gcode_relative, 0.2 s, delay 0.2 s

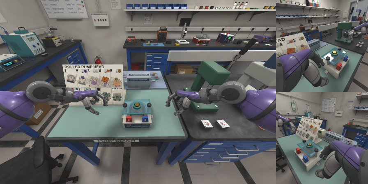R 426 -171 180, -17 45 -88, 90 43 5, 41, tips 15 19 124, 24 75 125, 6 75 125, -10 41 66. L 426 185 181, -17 -44 -88, -90 44 -5, 41, tips 15 -19 124, 24 -75 126, 7 -75 125, -10 -41 66. Base. Head 0 41. Camera 134 0 546, 75 0 -66, 0 -100 0

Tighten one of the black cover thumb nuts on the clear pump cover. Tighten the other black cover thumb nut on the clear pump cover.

T1 G91 G1 X-13.6 Y-21.0 Z2.4 A4.9 B2.8 C-3.7 S41.2
T2 G91 G1 X-14.9 Y21.4 Z2.6 A-4.9 B3.4 C3.2 S41.4
